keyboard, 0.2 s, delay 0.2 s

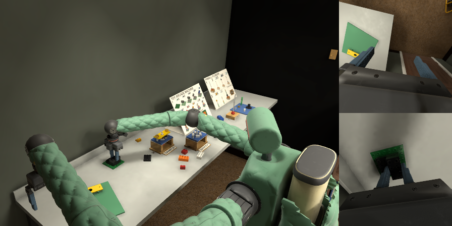R -317 961 1393, 1 100 0, 81 0 -59, 31. L -409 691 753, 0 100 0, -64 0 -77, 110. Base. Camera 1009, 1 43 90, 100 -2 0

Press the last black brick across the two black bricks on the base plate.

R> f1 x13
